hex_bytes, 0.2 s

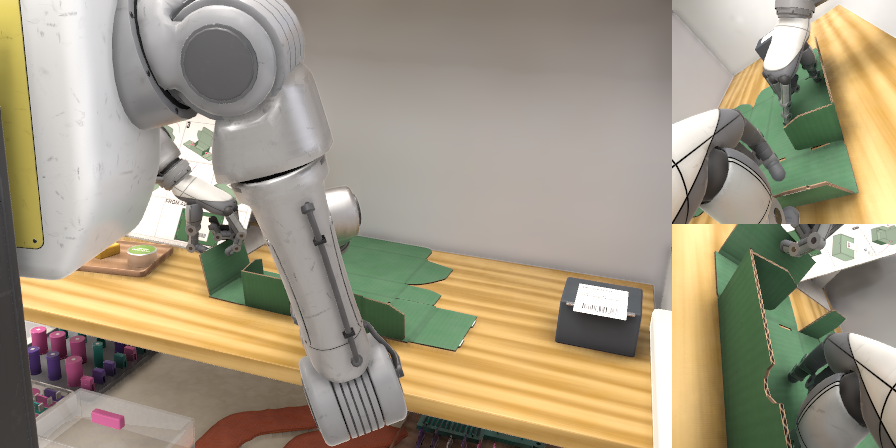R -1 528 1159, 26 96 14, -40 -3 92, 74, tips 9 -11 133, 16 112 134, 6 47 80, -11 43 71. L -200 478 1250, 9 100 -1, -99 9 8, 16, tips 16 -28 122, 18 -73 124, 7 -47 80, -11 -44 71. Base. Camera 540, 1 31 95, 100 -3 0

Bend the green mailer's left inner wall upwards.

8008008008008008006E280080080080080080080080080080080080080C7EF8A1800800800E8C8067DE801802832801800800800800800800800800800
